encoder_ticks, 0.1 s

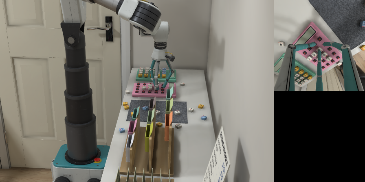R joints 74 24 -115 113 62 -68 -99, 412 3 46, -1 2 -100, -96 -28 0, 32, tips 0 -23 200, 20 11 199, -18 11 201. Torso joints 488. Base. Camera 465 -1842 853, -8 91 -41, 100 9 0
2885,2326,742,3337,2756,1277,923,32,0,-23,200,20,11,199,-18,11,201,488,0,0,2048

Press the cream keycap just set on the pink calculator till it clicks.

2905,2365,760,3357,2766,1255,973,40,0,-23,200,20,12,199,-30,10,205,487,0,0,2048
